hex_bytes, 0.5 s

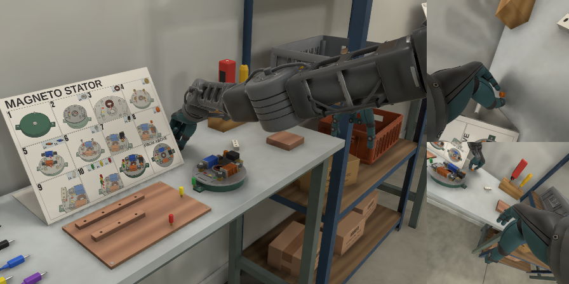R 360 421 969, 0 100 0, -64 0 77, 86, tips 15 -4 125, 24 97 125, 6 98 125, -10 40 66. L -103 510 1097, -36 93 -10, 27 0 -96, 12, tips 15 -28 125, 15 -66 126, 7 -44 74, -10 -40 66. Base. Camera 529, 0 41 91, 100 -1 0

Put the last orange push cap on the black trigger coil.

8008008008008008001A28008008008008008008008008008008008008127FE822800800800F3F8037BD802801844800800800800800800800800800800
